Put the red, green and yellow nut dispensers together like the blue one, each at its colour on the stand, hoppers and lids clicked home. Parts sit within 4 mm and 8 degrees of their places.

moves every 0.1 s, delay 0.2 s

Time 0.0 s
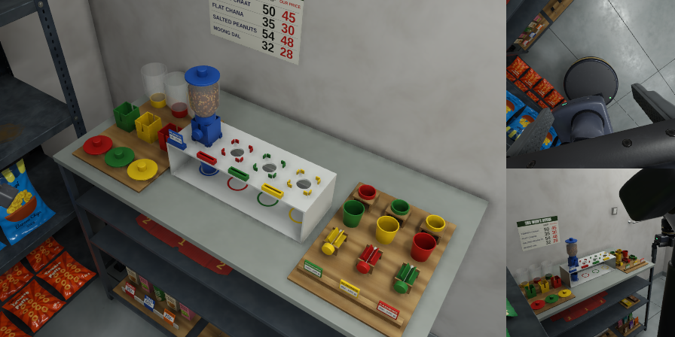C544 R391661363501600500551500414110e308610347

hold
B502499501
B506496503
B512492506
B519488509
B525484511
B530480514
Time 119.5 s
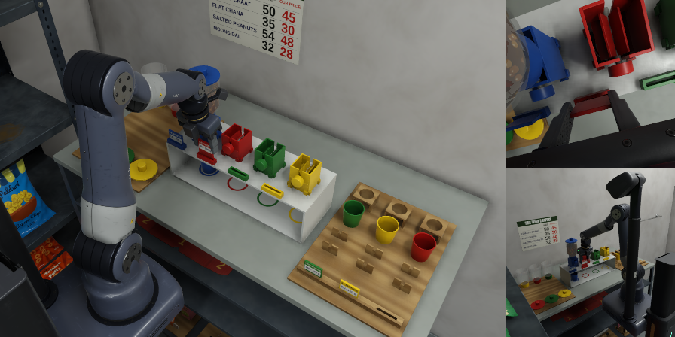C544 R468716500512598517582500442049e434613424

R500501499
R499503499
R499505499
R500505499
R500505499
R500505499
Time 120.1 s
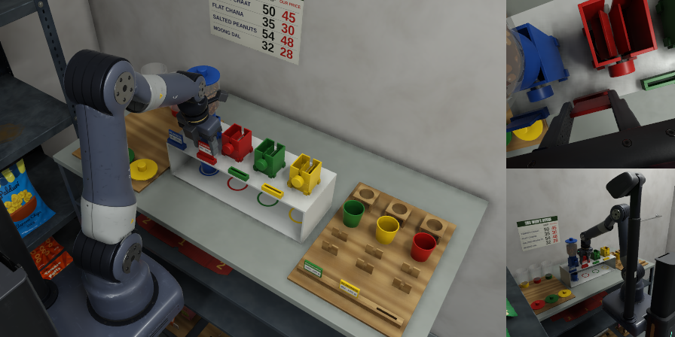C544 R468717500512598517582500442049e434613424

R500505499
R500505499
R500504499
hold
hold
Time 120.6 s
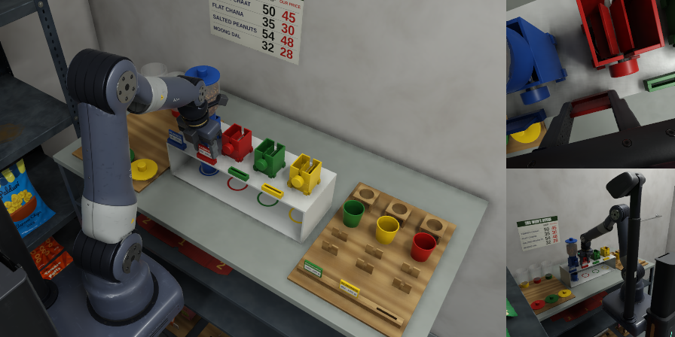C544 R468720500512598517582500442049e435614426

R501501499500500500519
hold
hold
hold
hold
hold
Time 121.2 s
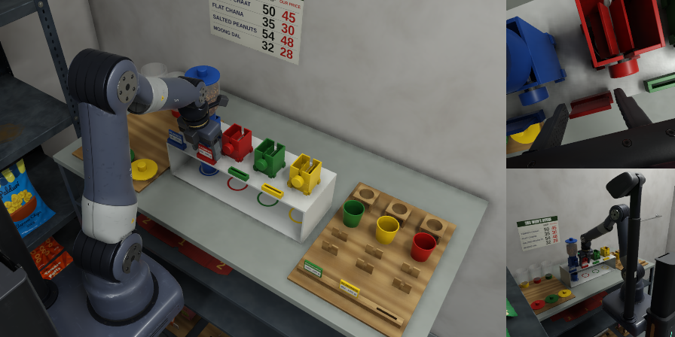C544 R468720500512598517582500442068e435614426

R500495500
R500487500
R502480497
R505476494
R513479486
R524485475
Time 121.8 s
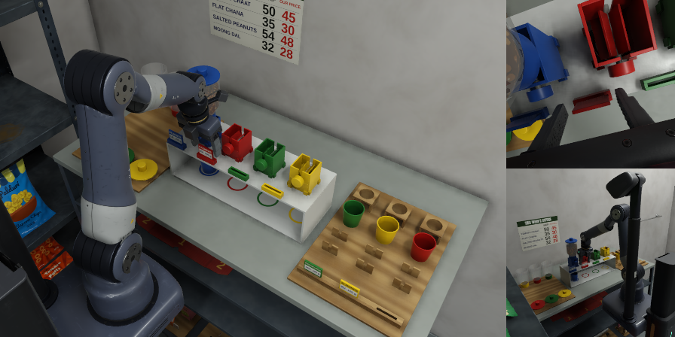C544 R468716500512598517582500442068e434613423

R533492466
R537498462
R538503460
R538506459
R538508460
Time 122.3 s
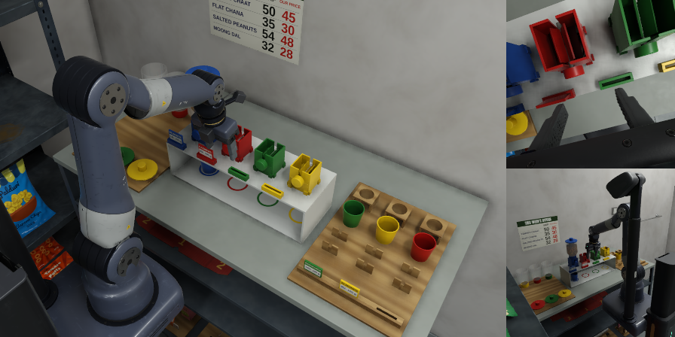C544 R482709486512598518582501442068e433611414

R539511460
R538513462
R538514462
R537516462
R538518462
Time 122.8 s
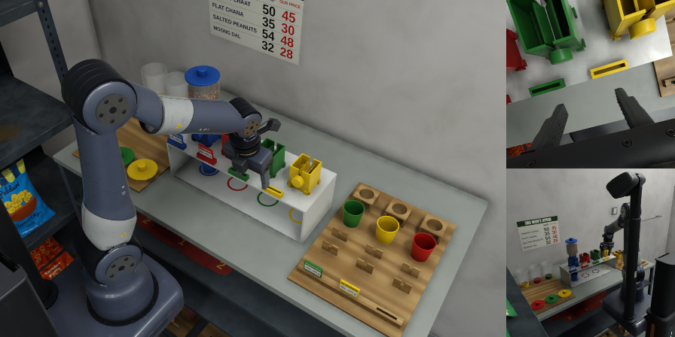C544 R502714464512598518582501442068e438611411

R537519462
R537521462
R536523464
R535524465
R533526467
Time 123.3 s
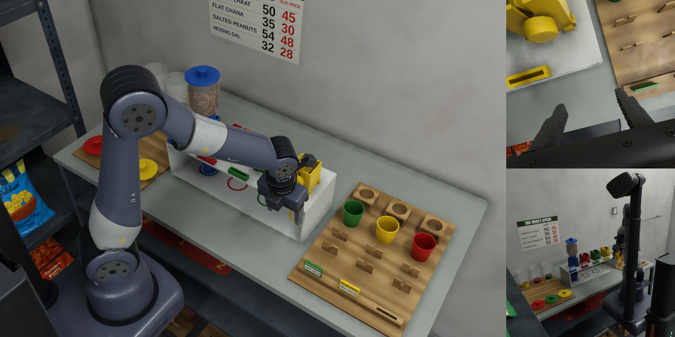C544 R522724443512598518582501442068e452614411

R528528471
R521527478
R512523487
R504515495
hold
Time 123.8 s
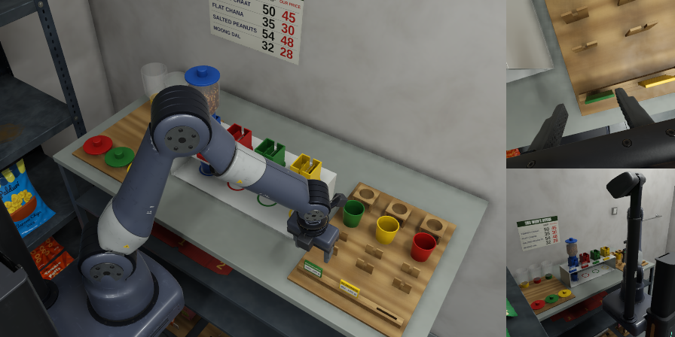C544 R538738427512598517582500442068e470622408

hold
hold
hold
hold
hold
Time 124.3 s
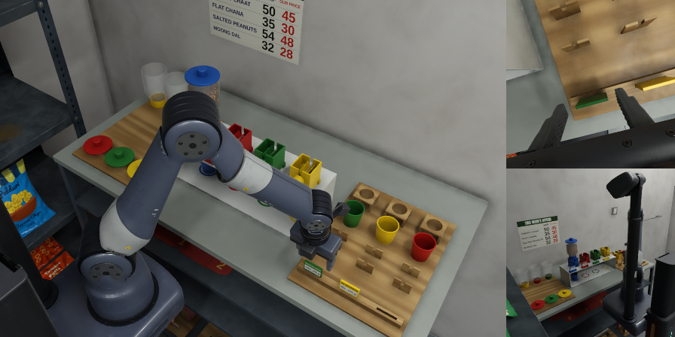C544 R540742426512598517582500442068e473624408

R499500501
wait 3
R499504499500500500497
R499509498
R499514498
R499517498500499501500
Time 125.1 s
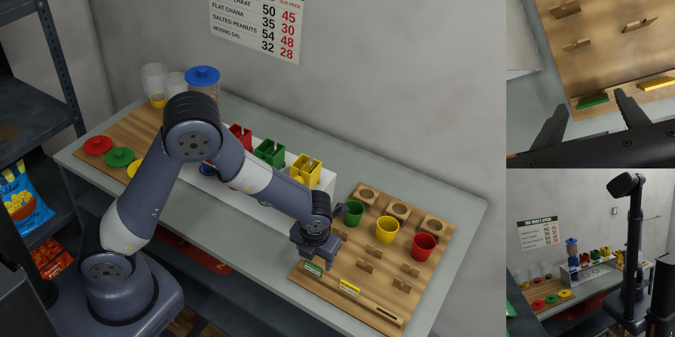C544 R539743426512598517582500442065e474624408

R499516499
R499512499
R499506500
hold
hold
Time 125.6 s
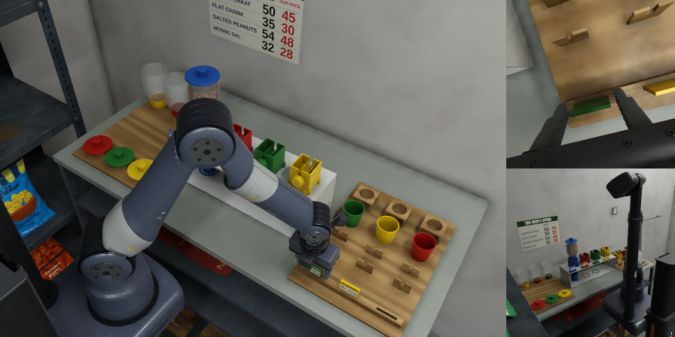C544 R539751425511598517582501443065e479628408

hold
R499500500500500500479
hold
hold
hold
hold
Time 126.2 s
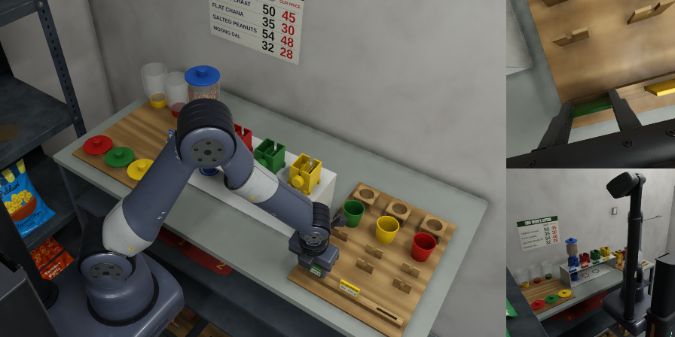C544 R539751425511598517582501443050e479628408

hold
R500495499
R500487499
R497478503
R492470509500500499500
R485466517
R477465526
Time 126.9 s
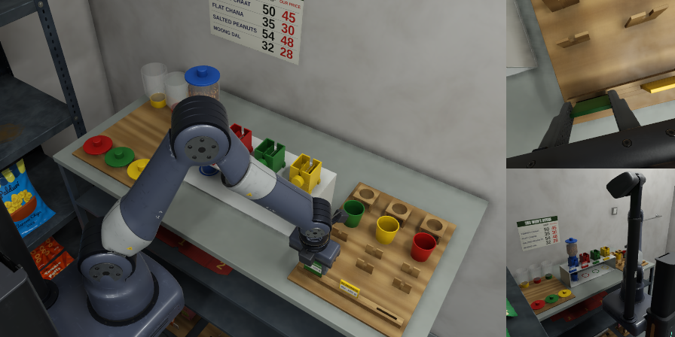C544 R539746426511598517582501443049e476626408

R472466532
R471469534
R470470536
R469472537
R469473537500501500500
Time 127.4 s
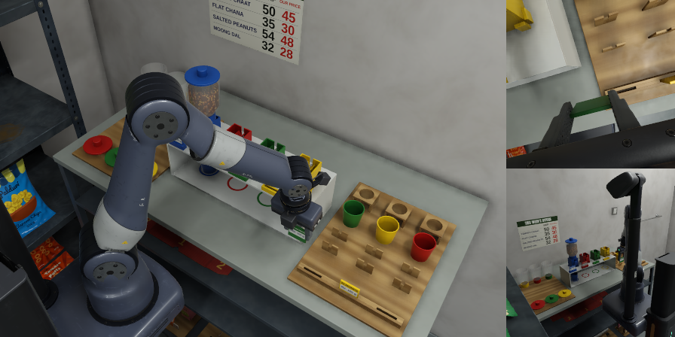C544 R527728440512598517582500443049e458616411

R468474537
R468476537
R468478539
R467483540
R467489541
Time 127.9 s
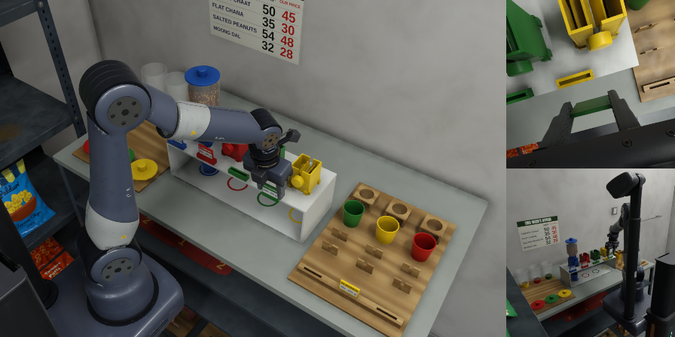C544 R510714460513598516581499442049e442612412

R469496538
R473507533
R481514523
R490516512
R497512503
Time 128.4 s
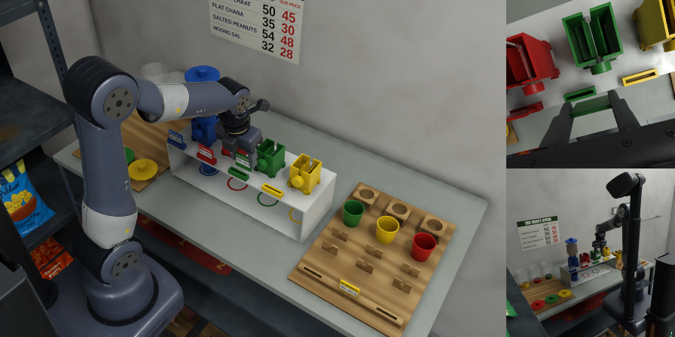C544 R493710481512598516581499442049e437612416

R500505500
R500501499
hold
hold
hold
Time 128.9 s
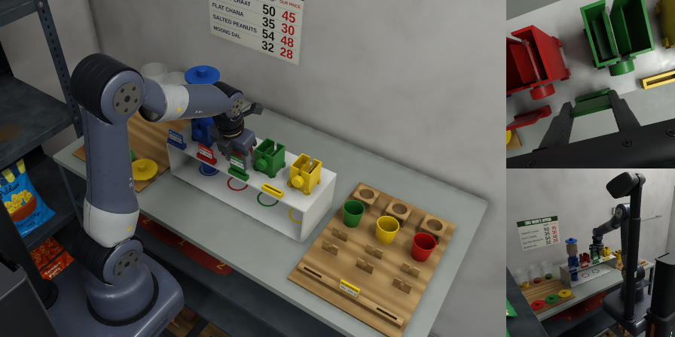C544 R490715485512598517581500442049e439612419

hold
R501500499
hold
hold
R500499499
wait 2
R501502499
R501504499
R500505499
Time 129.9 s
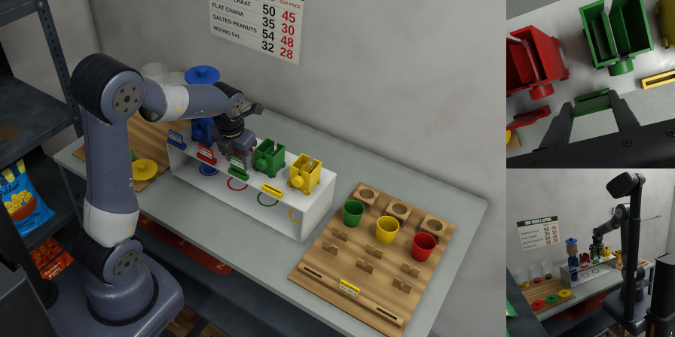C544 R491715484512598517582500442049e439612419

R500504499
R500504499
R500504500
R500505500
R500504499
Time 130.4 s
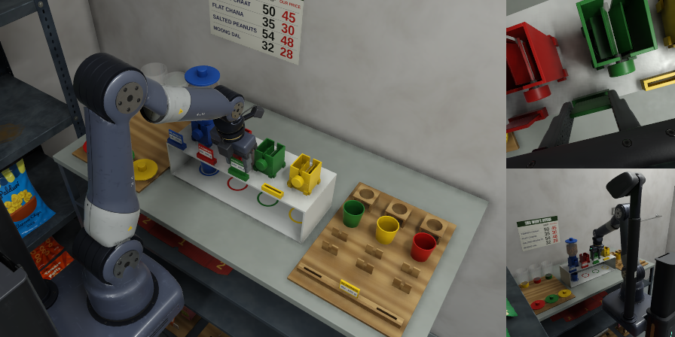C544 R491718484512598517581500442049e440613420

R500504499
R500504499
R500503500
hold
hold
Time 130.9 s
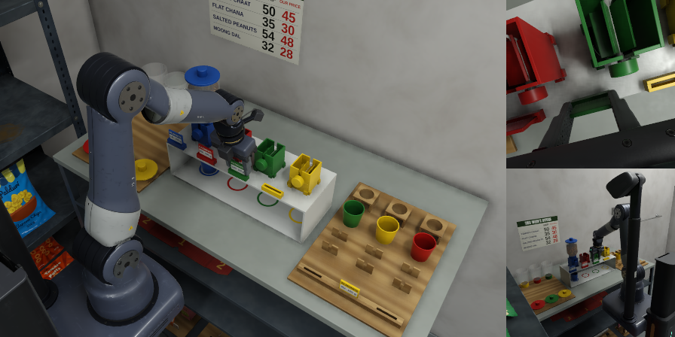C544 R491720484512598517581500442049e440613421

R501500500500500500519
hold
R500500499
hold
R500495499
R500488500
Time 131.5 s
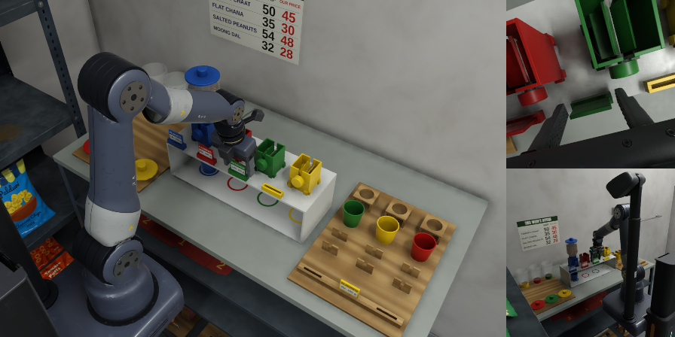C544 R491720484512598517581500442068e441613421

R502481498
R505476494
R512479486
R522485476
R530492467
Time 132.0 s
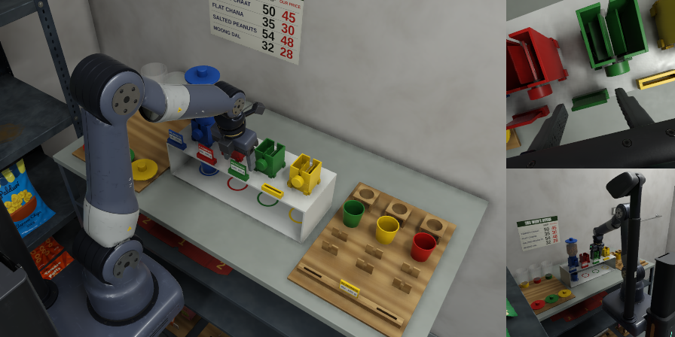C544 R492713483512598517582500442068e438612418

R535497463
R537502461
R538506460
R537509460
R536511461
